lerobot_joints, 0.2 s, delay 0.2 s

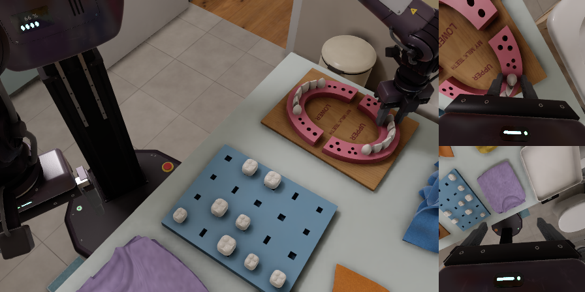R joints 134 22 -123 93 -74 39 155, 488 -133 331, 1 1 -100, 1 -100 -1, 110. L joints 83 61 -120 42 -62 24 58, 443 619 44, 0 0 -100, 35 94 0, 39. Torso joints 789. Base. Camera 788 -42 831, -50 27 -82, 49 87 -1
{"right_j1.pos": 133.6, "right_j2.pos": 21.7, "right_j3.pos": -122.7, "right_j4.pos": 93.4, "right_j5.pos": -74.4, "right_j6.pos": 39.0, "right_j7.pos": 154.8, "right_grip.pos": 100, "left_j1.pos": 83.3, "left_j2.pos": 60.8, "left_j3.pos": -120.4, "left_j4.pos": 41.9, "left_j5.pos": -62.0, "left_j6.pos": 24.2, "left_j7.pos": 57.6, "left_grip.pos": 35, "t1.pos": 788.8, "forward.pos": 0.0, "left.pos": 0.0, "turn_left.pos": 0.0}

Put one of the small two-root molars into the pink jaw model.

{"right_j1.pos": 133.7, "right_j2.pos": 22.1, "right_j3.pos": -122.7, "right_j4.pos": 93.8, "right_j5.pos": -74.5, "right_j6.pos": 38.9, "right_j7.pos": 154.9, "right_grip.pos": 100, "left_j1.pos": 85.5, "left_j2.pos": 62.3, "left_j3.pos": -120.1, "left_j4.pos": 43.7, "left_j5.pos": -63.8, "left_j6.pos": 22.8, "left_j7.pos": 57.0, "left_grip.pos": 35, "t1.pos": 788.9, "forward.pos": 0.0, "left.pos": 0.0, "turn_left.pos": 0.0}
